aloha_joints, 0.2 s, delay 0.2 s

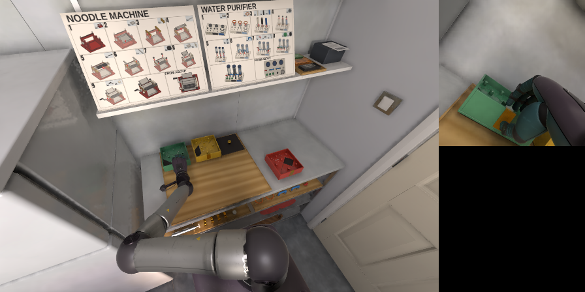R joints -67 105 -58 91 43 -37 53, 669 159 885, 68 0 -73, 73 0 68, 28, tips 15 22 124, 21 65 125, 4 65 125, -12 67 121, -25 77 110. Torso joints 813. Base. Camera 17 129 1697, 63 -23 -74, -34 -94 0
[-1.165, 1.833, -1.013, 1.595, 0.758, -0.654, 0.925, 0.29, 0.015, 0.022, 0.124, 0.021, 0.065, 0.125, 0.004, 0.065, 0.125, -0.012, 0.067, 0.121, -0.025, 0.077, 0.110, 0.813, 0.000, 0.000, 0.000]

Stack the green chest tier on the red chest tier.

[-1.127, 1.824, -0.958, 1.558, 0.799, -0.692, 0.839, 0.29, 0.015, 0.022, 0.124, 0.021, 0.065, 0.125, 0.004, 0.064, 0.125, -0.012, 0.066, 0.121, -0.025, 0.084, 0.109, 0.813, 0.000, 0.000, 0.000]
